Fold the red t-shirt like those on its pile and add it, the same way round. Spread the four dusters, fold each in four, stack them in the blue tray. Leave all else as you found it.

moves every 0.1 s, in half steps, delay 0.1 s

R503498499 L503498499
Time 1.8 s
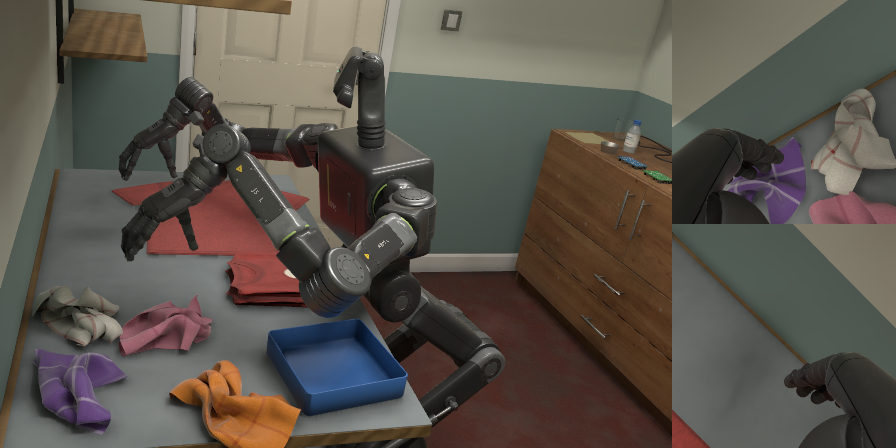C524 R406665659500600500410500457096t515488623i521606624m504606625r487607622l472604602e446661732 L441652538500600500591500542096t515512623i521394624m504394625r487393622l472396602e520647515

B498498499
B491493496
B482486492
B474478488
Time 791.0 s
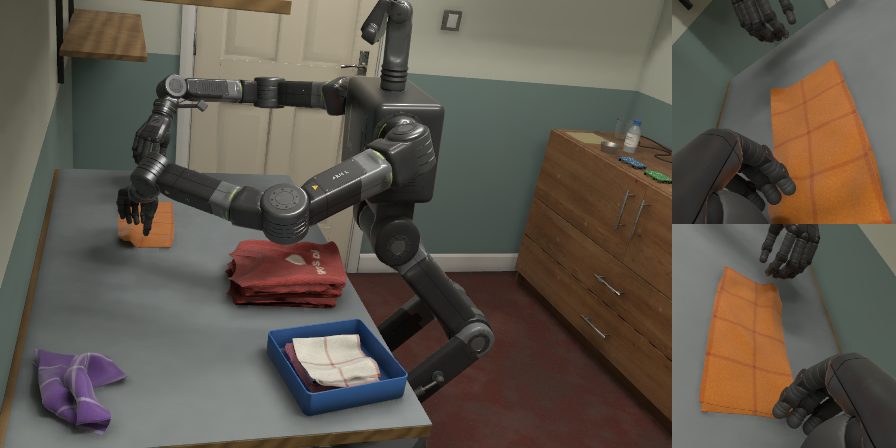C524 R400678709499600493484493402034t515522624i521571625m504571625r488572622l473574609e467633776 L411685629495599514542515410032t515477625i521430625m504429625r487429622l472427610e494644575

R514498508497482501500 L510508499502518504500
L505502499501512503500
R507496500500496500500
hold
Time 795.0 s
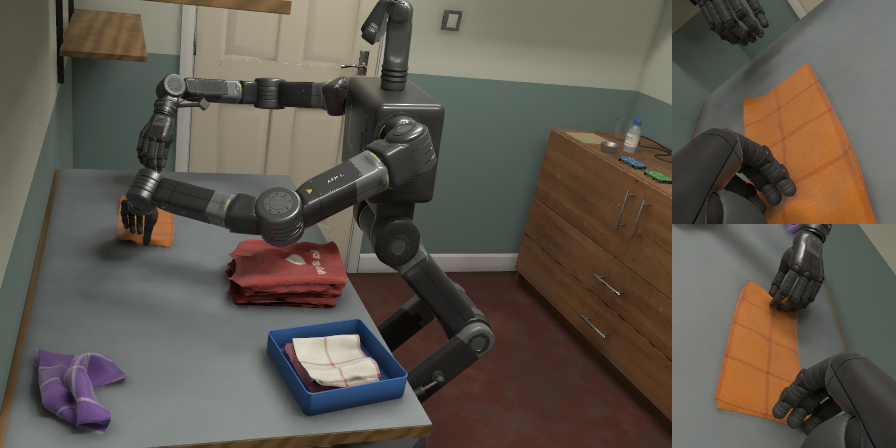C524 R401678711499600492492492401034t515522624i521571625m504571625r488572622l473574609e467634776 L410695636494598516533517407025t515471623i521433625m504430625r487434622l472431610e492649582

Lt500499500r500503500l500503500
Lm500502500r500503500l500503500
Lt500504501i500499500m500501500
Lt500503501i500499501r500502500l500502500
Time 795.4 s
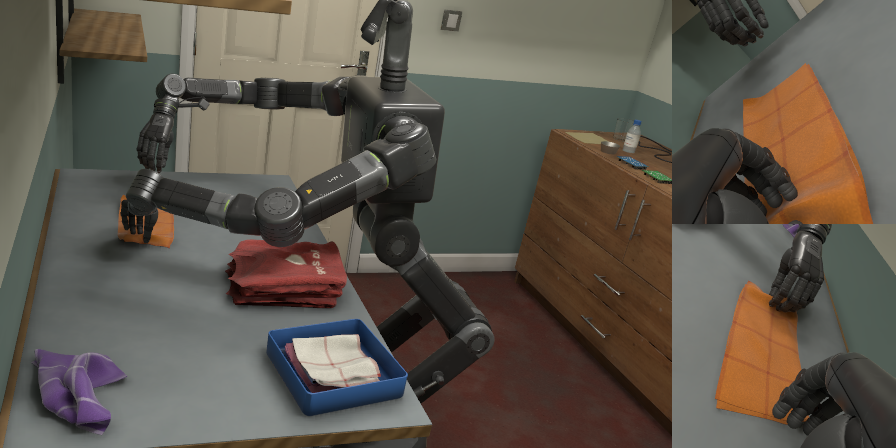C524 R402678710499600492492492401034t515522624i521571625m504571625r488572622l473574609e467634776 L410695636494598517533518407019t515468623i521436624m504433625r487437622l472435610e492649582

Lt500503501
hold
Lt500502501r500501500
Ll501501500
L502498501494500499500r500501500
L502500501489502496500m500501500
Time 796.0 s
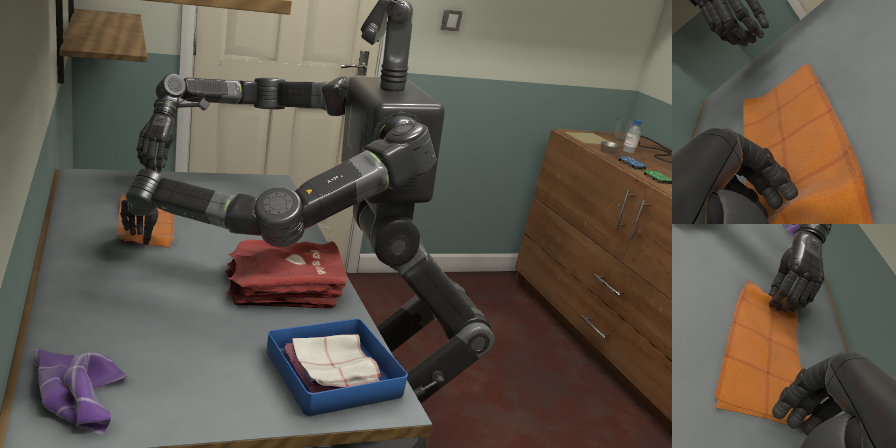C524 R402678711499600492492492401034t515522624i521571625m504571625r488572622l473574609e467634776 L410695636494598516534517407021t515470624i521435625m504433625r487438622l472436610e492649582

L501500503487502495500r500501500
L500502500487500495500
L503500499490500497500l500501500
L503500499
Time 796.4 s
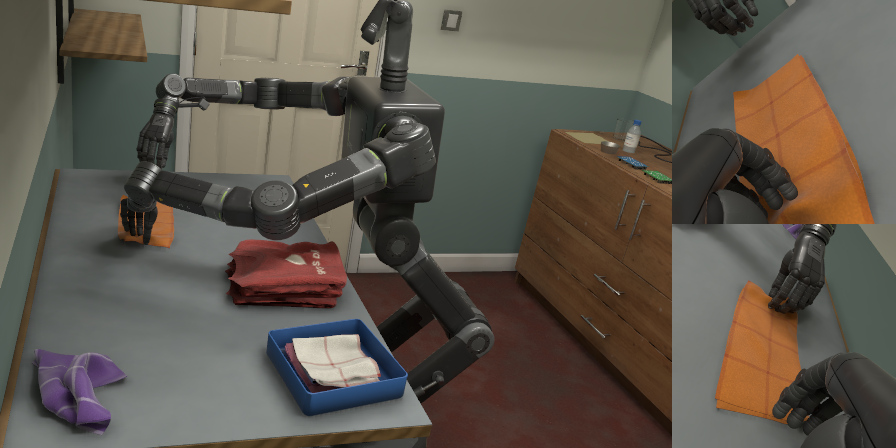C524 R401678711499600492492492401034t515522624i521571625m504571625r488572622l473574609e467634776 L410695636498600507533508406021t516470624i521435625m504434625r487439622l473437610e490646584

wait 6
L503502499
hold
L501504498
Lt500502500r500498500l500497500
L504504498502500501500r500496500l500495500
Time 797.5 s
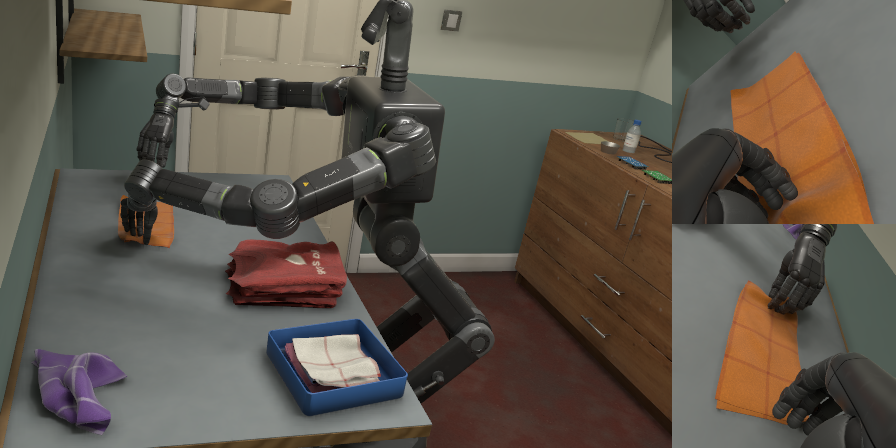C524 R402678710499600492492492401034t515522624i521571625m504571625r488572622l473574609e467634776 L410696636498600506533507406021t516470624i521435625m504434625r487439622l473438610e489646585

L504504498503500502500r500495500l500495500
Lt499501500m500499500r500499500l500499500
L504502498503500502500t500493499i500504499m500501500r500503500l500504500
L503504499504500500500t501485496i500508498m500504499
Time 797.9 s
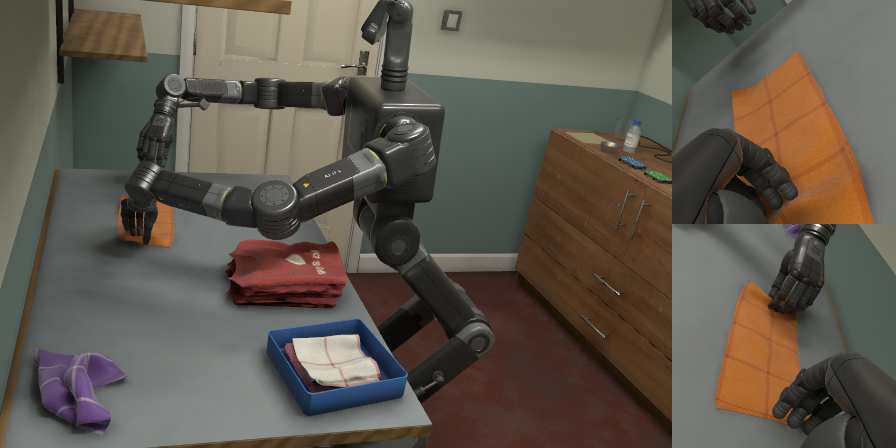C524 R402678710499600492492492401034t515522624i521571625m504571625r488572622l473574609e467634776 L410696636497600507533508406021t515470623i521435625m504434625r487436622l473434610e490647584

L501504498504500500500t502481494i499510497m500505498
L502502501503500502500i499508498m500505499r500502500
L502500501503500502500t501490497i500506499r500502500l500502500
L503500499503500502500i500505499m500503500r500502500
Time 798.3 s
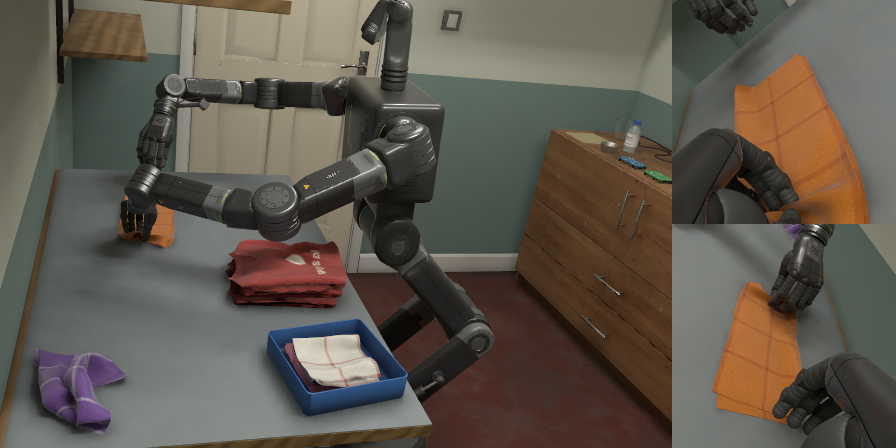C524 R401678710499600492492492401034t515522624i521571625m504571625r488572622l473574609e467634776 L410696636497599510533510406002t516457620i520442623m504438624r487439622l473437610e490647584

L503502499504500500500t501492497i500506498m500504499r500503500l500502500
L503504499504500500500t501491497r500503500l500502500
L503504499t501490497i500507498m500504499l500502500
L503504499503500502500m500504499
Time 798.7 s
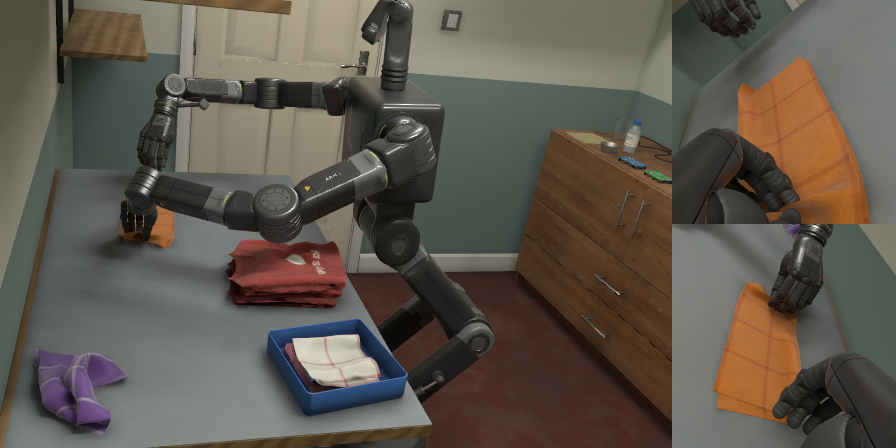C524 R402677710499600492492492401034t515522624i521571625m504571625r488572622l473574609e467634776 L410696636496599512533513407001t516457621i521443624m504440624r487442622l473440610e491648584

L503504499503500502500r500502500l500502500
Lt501490496i499508497m500505499
Lt501489496i499509497
Lr500502500l500501500
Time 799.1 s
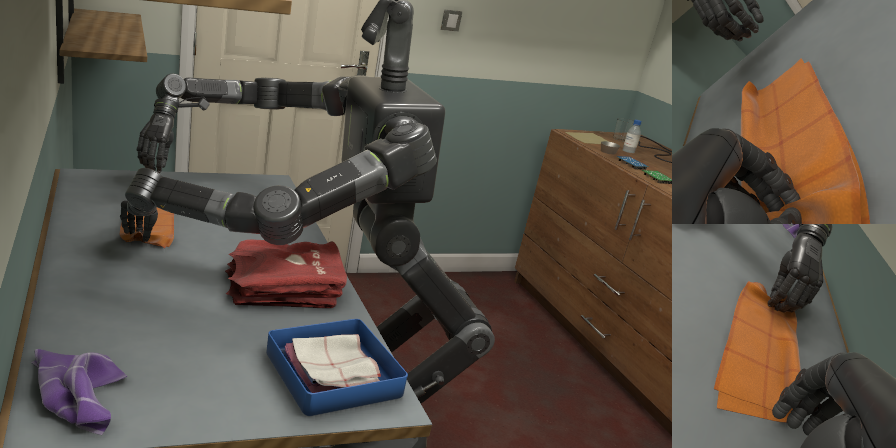C524 R402678710499600492492492401034t515522624i521571625m504571625r488572622l473574609e467634776 L410696636495599514533515407000t516457621i521443625m504441625r487445622l472443610e491649583

hold
Lt501488495m500505498l500502500
Li500510497
hold
Lr500501499
Lm500505498r500502499
R503498495 Lt501487495
R504500486497498501500 L503504499
R503502476497496501500 Lt501488495
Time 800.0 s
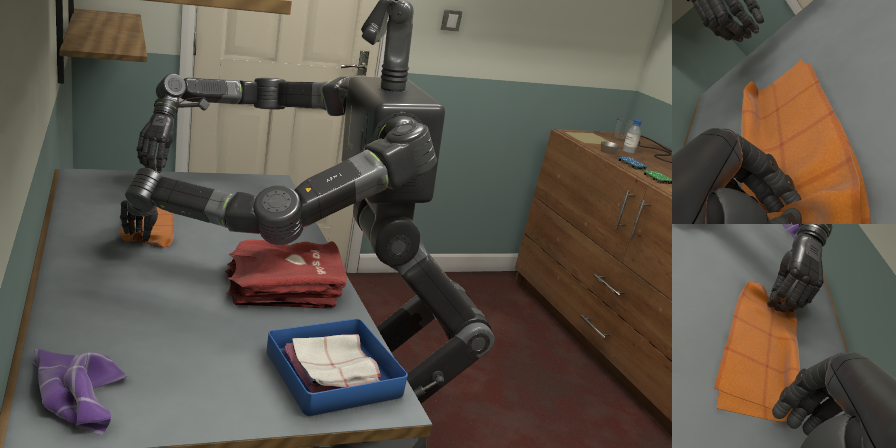C524 R402678709499600491493491401034t515522624i521571625m504571625r488572622l473574609e467634776 L410696636495599514533515407000t517457622i522443625m504442625r487446621l472444610e491649583

R502504469497496501500 L503502499t500495498i499505498m501502499r500498500l500498500
R502506466496496500500 L503502502502500501500t499507502i499498500m500498501r500493500l500494500
R502510462496496500500 L502500504504500500500t498512503i499495501m500496501r500491500l500492500
R503510460496494500500 L501498505504500500500t498513503i500494501m500495501
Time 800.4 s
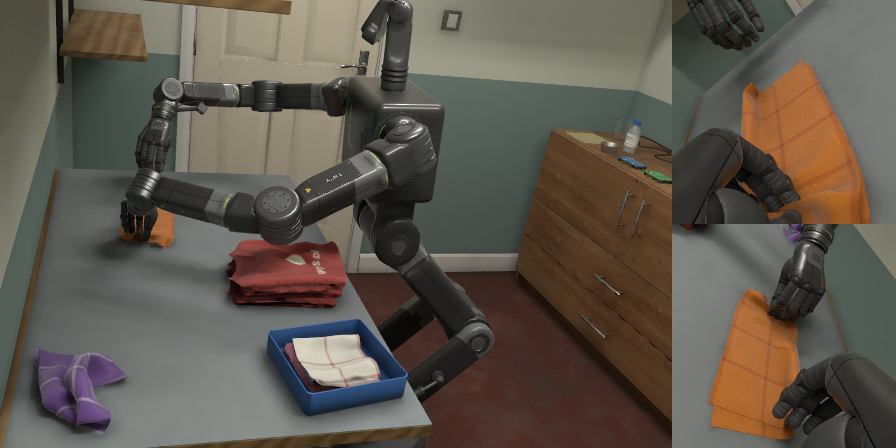C524 R402679704499599488495488401034t515522624i521571625m504571625r488572622l473574609e466635773 L410696636495599515533516407002t516459622i521442625m504441625r487442621l472441610e491649583

R503512460495494501500 L500500507504500500500t499515502i500494500m500495500r500495500l500494500
R501514459493494500500 L500500507505500503500t499514502m500497500
R502516457493494500500 L501500505505500503500t499515502i500497500m500497500r500497500l500496499
R500516456496494500500 L501500505506500501500t499514501i500497500m500497500r500497500l500496499
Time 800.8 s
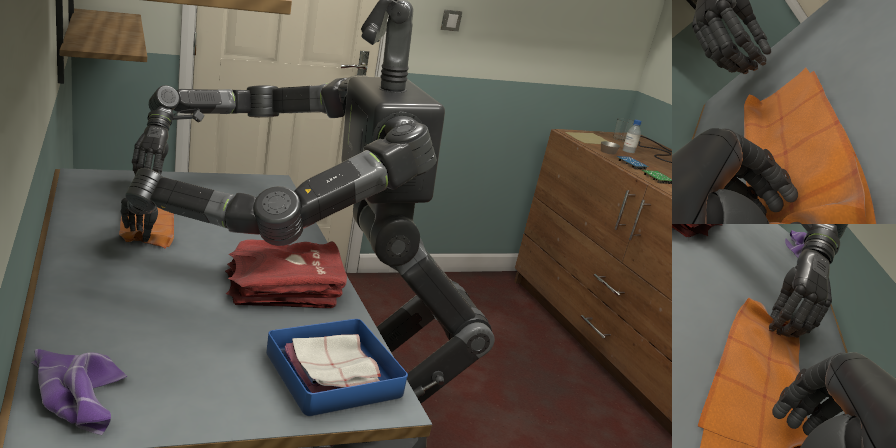C524 R402683694500599484500484401034t515522624i521571625m504571625r488572622l473574609e463639767 L410695639493598519532520408019t515470624i521436625m504435625r487435621l472433609e491650584

R501516454496494500500 L500500504506498501500t500514501i500497500m500497500r500497500l500497500
R499518455495496501500 L500500504
R499520458495496501500 L502502501502500501500
R501522463496496500500e491510469 L503502499
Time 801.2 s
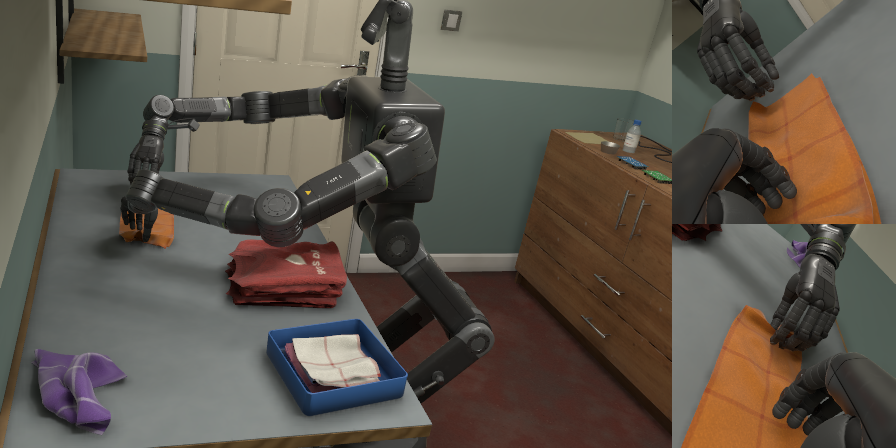C524 R401686686501598481503481402034t515522624i521571625m504571625r488572622l473574609e461642762 L409694640493597521533523408029t515476624i521433625m504433625r487432621l472430609e492650584

R501522470496494500500e492508474 Lt500506501
R501520482
R502522492497498501500 Lt500504502
R501520498
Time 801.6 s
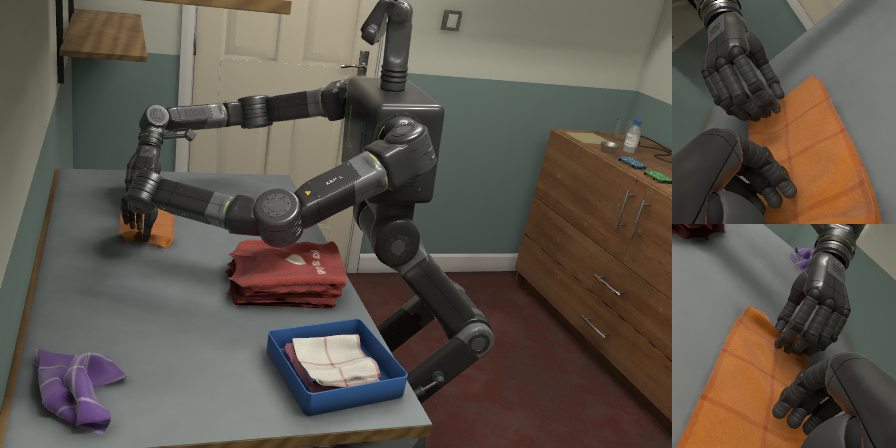C524 R401692681502598478506478403034t515522624i521571625m504571625r488572622l473574609e460645757 L409694640492597522533523408030t515477624i521433625m504433625r487432621l472430609e491651584

Lt501503501
Lt501502501
hold
Lt501502500
Lt501501500
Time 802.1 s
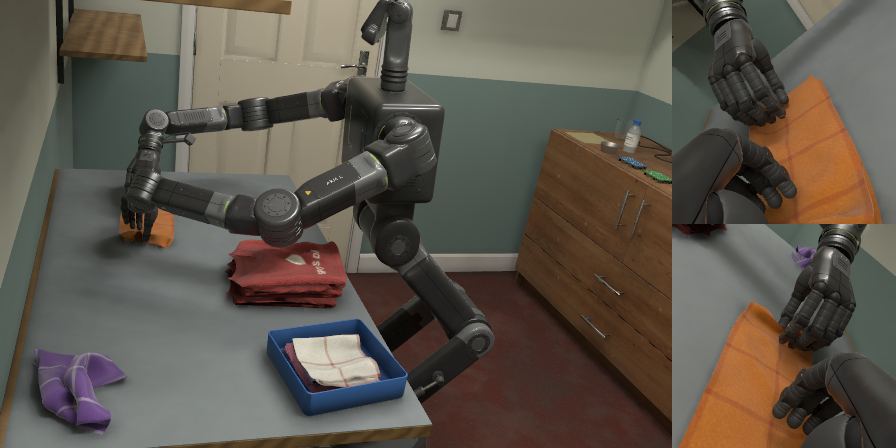C524 R401694681502597477506477403034t515522624i521571625m504571625r488572622l473574609e460646756 L409694640492597521533523408028t515476625i521433625m504433625r487432621l472430609e491651584

hold
R503500499
Lt500501500
R501502498 Lt501500500
R501500498
hold
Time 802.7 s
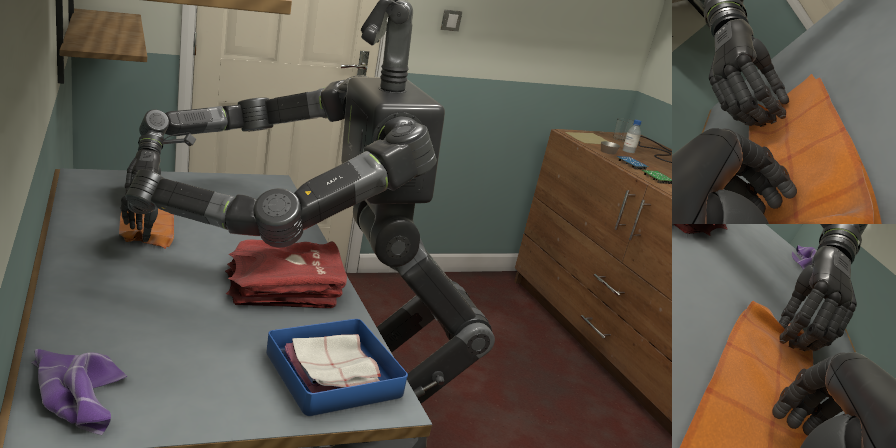C524 R401694681502597477506477403034t515522624i521571625m504571625r488572622l473574609e460646756 L409694640492597521533523408028t515475625i521433625m504433625r487432621l472430609e491651584

R502500501 Lt500499500
R500500504
R499500506
R498502508
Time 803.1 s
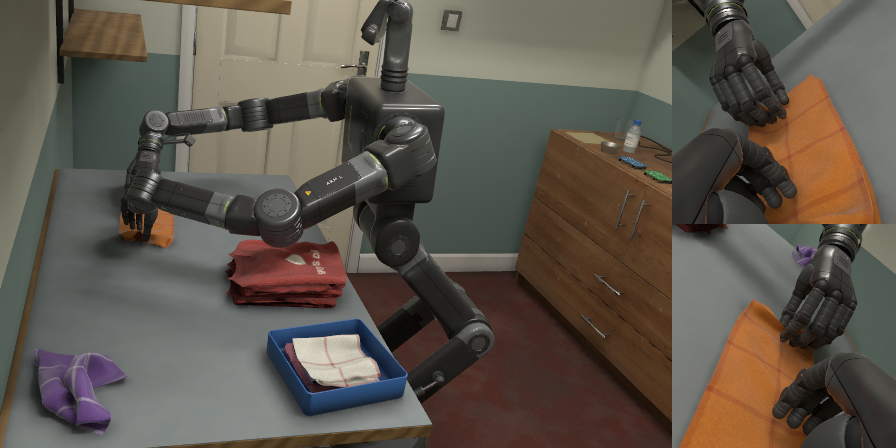C524 R401694682502597477506477403033t515523624i521571625m504571625r488572622l473574609e460646756 L409694640492597521533523408027t515475625i521433625m504433625r487432621l472430609e491651584

R498502508t500499501
R498500508 Lt501499500
R498500508t499496501
R498502508t499495501 Lt501499500
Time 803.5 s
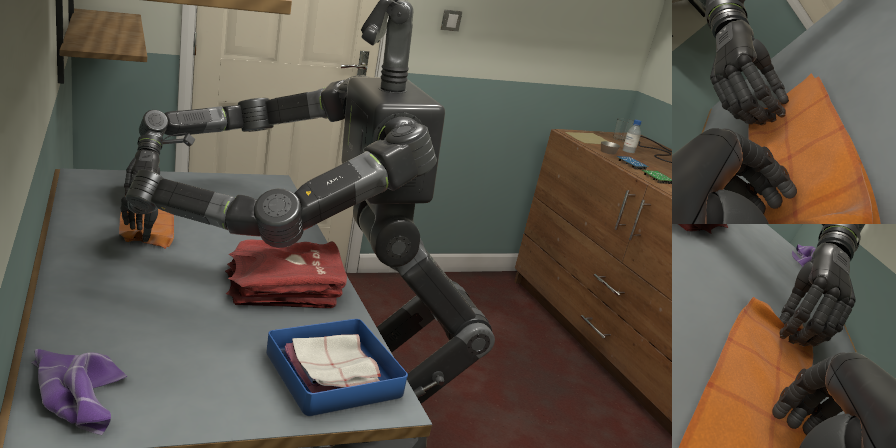C524 R400694683502597477506477403030t516526624i521571625m504571625r488572622l473574609e460646756 L409694639492597521533523408027t515474625i521433625m504433625r487432621l472430609e492651584

R498502508t499494501
R498502511
R498502511t498493501 Lt501499500
R498502511t498492501
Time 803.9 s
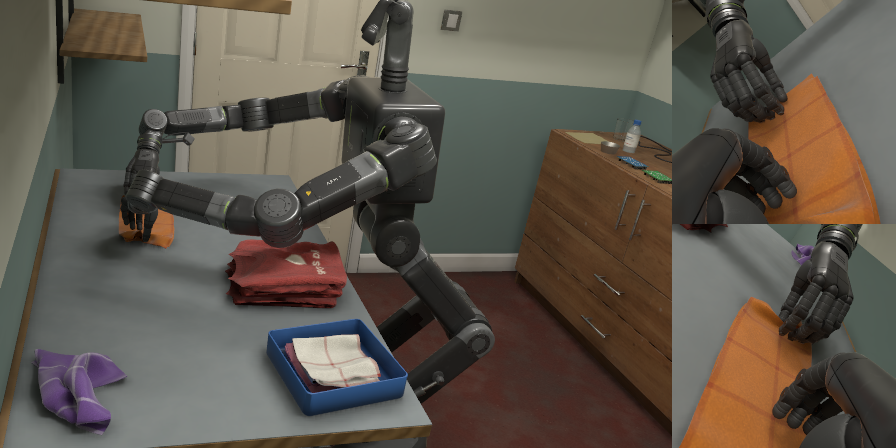C524 R399694685501597477506477403031t516526624i521571625m504571625r488572622l473574609e460646756 L409694639492597521533523408027t515474624i521433625m504433625r487432621l472430609e491651584

hold
Rt498491501
Rt498491501
Rt498491501
Rt498491501 Lt500499500
Rt498490500
Lt500498500m500501500r500503500l500503500
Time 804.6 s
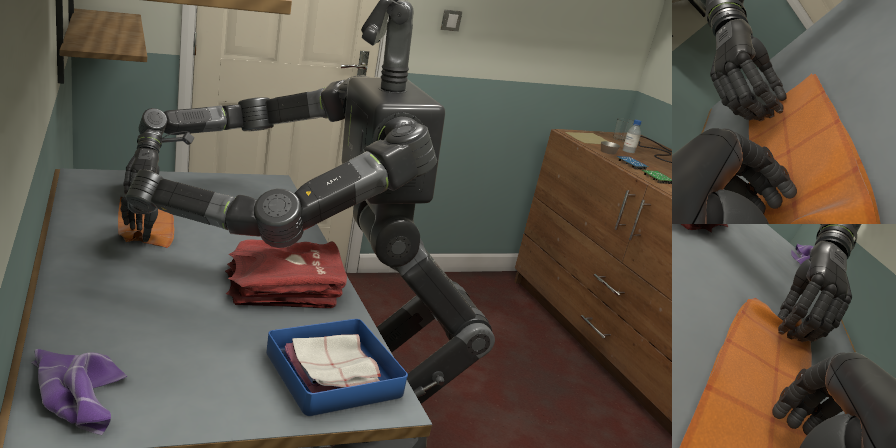C524 R399694685501597477506477403032t515524624i521571625m504571625r488572622l473574609e460646756 L409694639492597521533523408026t515474624i521433625m504433625r487432621l472430609e491651584

Rt499491500 L502502501498500499500t501494499i500502500m500502500r500506500l500506500
L502502501497500498500t500497500i500503500m500503500r500502500l500502500
L502502501495500497500t501494499r500503500l500503500
L503500502494500499500t500500501i500501500r501500500l500500499
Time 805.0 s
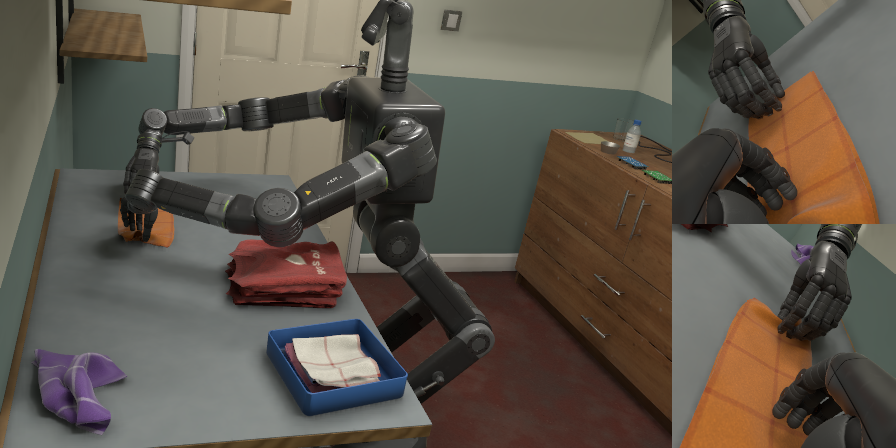C524 R399694685501597477506477403035t515521624i521571625m504571625r488572622l473574609e460646756 L409695639494598519533520408021t515471624i521435625m504435625r487436621l472434610e491650584

L503500499494500499500t500498500i500501500r500503500l500503500
Rt500493501 L503500499495500497500t501492498i500504499m500503499r500504500l500504500
L503500499495500497500t500497500i500503500m500504500r500501500l500501500
Rt500494502 L503500499496500500500t500496499i500501500m500501500r500502500l500502500
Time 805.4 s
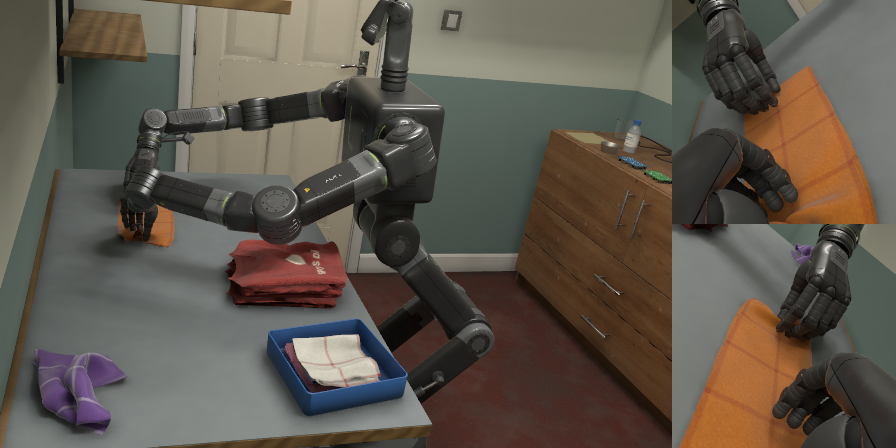C524 R399694685501597477506477403035t515521624i521571625m504571625r488572622l473574609e460646757 L410695639495599515534515407014t515466624i521438625m504438625r487440622l472438609e490649585

Lt500502501i500499501m500500501l500502500
L500498500t500497500i500504500m500505500r500505500l500505500
Lm500505500r500505500l500505500
Lt500497501i500505500m500506500r500505500l501505500
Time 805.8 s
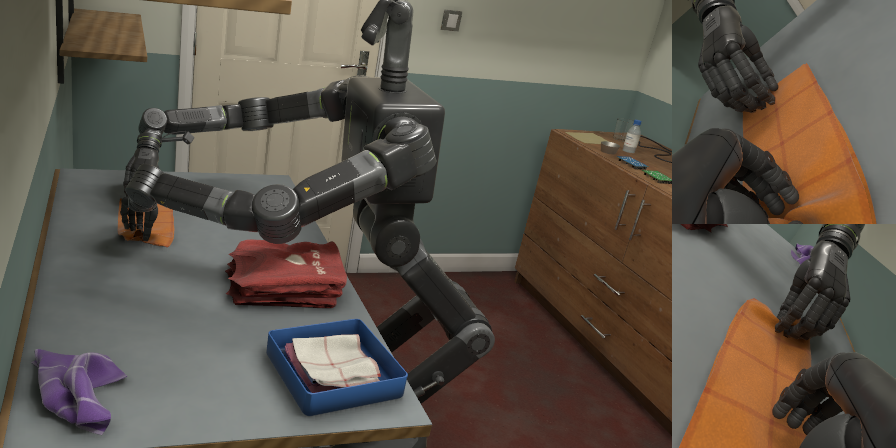C524 R399694685501597477506477403034t515522625i521571625m504571625r488572622l473574609e460646757 L410695639495599514534514407011t515466624i521439625m504440626r487442622l472441609e490649585

Lt500496500i500505500m500505500r500505500l501505500
Rt499494500 Lt500495500m500506500r500505500l500505500
L502500501t500493499i500505500m500506499r500505500l500505500
L502502501i500505500m500507499r500505500l500505500
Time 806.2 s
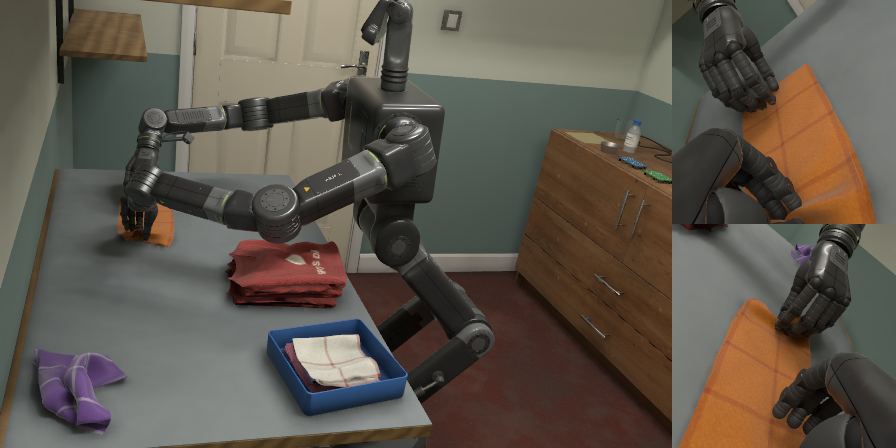C524 R399694685501597477506477403034t515522625i521571625m504571625r488572622l473574609e460646757 L409695639495599514534515407003t515463625i521446626m504446627r487449622l472448609e490649585

Rt500494500 Lt500497500i500505500m500508499
Lt500497499i500506499m501503499
L503504499t501490497m501505497
Lt501480494i499508497m501507496
